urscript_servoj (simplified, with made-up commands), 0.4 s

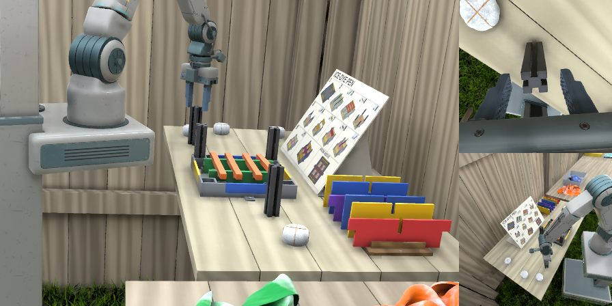R joints -32 25 -10 123 8 33 -5, 436 166 125, -1 0 -100, 37 -93 0, 54. Torso joints 545. Base. Camera -481 -1554 544, 50 82 -28, 86 -50 8
servoj([-0.5629, 0.4402, -0.1736, 2.1423, 0.1366, 0.5793, -0.0920])
rq_move(129)
set_torso([0.545])
set_base([0.000, 0.000, 0.0000])

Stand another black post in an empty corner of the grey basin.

servoj([-0.5497, 0.4870, -0.1572, 2.1510, 0.1490, 0.5220, -0.1084])
set_base([0.000, 0.000, -0.0001])
